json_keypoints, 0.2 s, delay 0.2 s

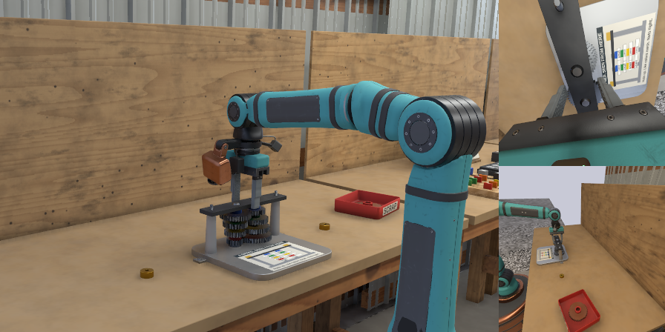R 582 -91 124, 0 0 -100, -100 4 0, 58. Camera -459 1051 525, 66 -73 -20, -74 -67 3
{"arm": {"points": [581.9, -90.6, 244.5, 620.6, -92.2, 124.5, 543.1, -89.3, 124.5]}}

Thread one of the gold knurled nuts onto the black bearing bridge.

{"arm": {"points": [583.3, -73.1, 271.3, 621.9, -73.2, 151.3, 544.4, -73.0, 151.4]}}
